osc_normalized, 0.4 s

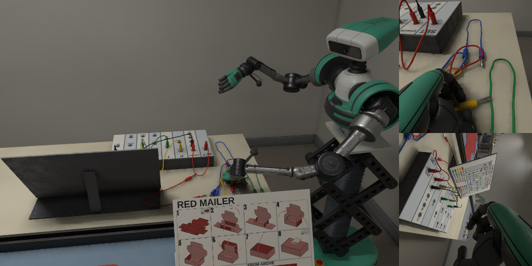R 592 -260 272, 76 -26 -59, 34 94 2, 18, tips 17 24 107, 17 70 108, 6 43 74, -10 40 66, -21 39 59. L 526 138 -1, -44 -23 -87, -56 82 7, 8, tips 17 -30 106, 18 -63 108, 6 -44 74, -10 -40 66, -21 -39 60. Base. Camera 766 1376 924, -4 -88 -48, -100 4 0

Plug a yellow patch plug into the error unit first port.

[0.000, 0.000, 0.000, 0.000, 0.000, 0.000, 0.63, 0.000, 0.000, 0.000, 0.000, 0.000, 0.000, 0.000, 0.000, 0.000, 0.000, 0.000, 0.000, 0.000, 0.000, 0.000, 0.000, 0.000, 0.000, 0.000, 0.000, 0.000, 0.97, 0.000, -0.019, 0.002, 0.004, 0.039, 0.002, 0.000, 0.000, 0.000, 0.000, 0.000, 0.000, 0.000, 0.000, 0.000, 0.000, 0.000, 0.000]
